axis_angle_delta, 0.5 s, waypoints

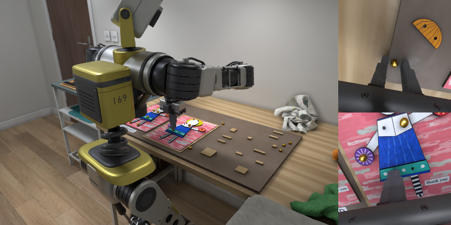R 275 54 53, 0 0 -100, 8 -100 0, 0. L 565 356 24, 0 0 -100, -100 -8 0, 24. Base. Camera -427 -668 555, 63 67 -40, 72 -70 -3

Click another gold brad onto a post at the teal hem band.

right position: 0.0 0.0 0.0; rotation: -0.57 0.82 0.03 0.5; gripper: 1.9
left position: 0.0 0.1 -0.1; rotation: 0.89 -0.40 0.24 0.1; gripper: 2.4
base: 0.0 0.0 0.0
